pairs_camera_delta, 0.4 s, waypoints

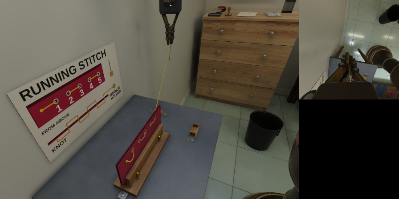R 98 -285 826, 6 82 56, 97 9 -22, 0. Camera 506, -6 -82 -57

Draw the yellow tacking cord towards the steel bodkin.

position x=+2 y=-2 z=+3 rotation rx=+0.3 ry=+0.4 rz=-0.2
